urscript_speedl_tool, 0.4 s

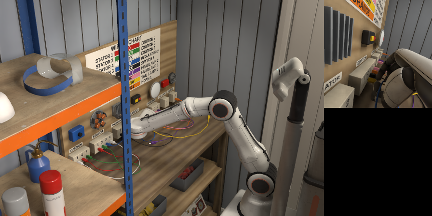R -96 961 1711, -19 78 59, 54 -42 73, 0, tips 25 53 155, 27 79 157, 9 62 102, -14 58 91, -30 56 82. Base. Camera 1011, 0 45 89, 100 -1 0

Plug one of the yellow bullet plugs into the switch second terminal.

speedl(in_tool([0.000, 0.000, 0.000, 0.00, 0.00, 0.00]), a=5)
rq_move(255)
set_thumb([0.002, 0.005, -0.002])
set_index([0.001, -0.004, -0.003])
set_middle([0.000, 0.001, -0.012])
set_ring([0.000, 0.003, -0.012])
set_little([0.002, 0.005, -0.011])
set_base([0.000, 0.000, 0.000])
